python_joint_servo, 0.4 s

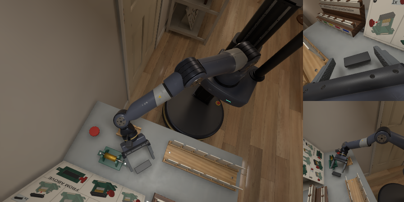R joints 27 82 32 -118 -78 -112, 728 -124 68, 39 77 -51, 89 -45 2, 101. Torso joints 509. Camera 782 -117 859, -38 -17 -91, -57 82 9
arm.servo_j([0.470, 1.425, 0.565, -2.065, -1.358, -1.957])
arm.gripper.move(0.101)
torso.move(0.509)

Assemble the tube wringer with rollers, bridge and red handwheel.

arm.servo_j([0.447, 1.525, 0.473, -2.068, -1.351, -1.959])
arm.gripper.move(0.095)
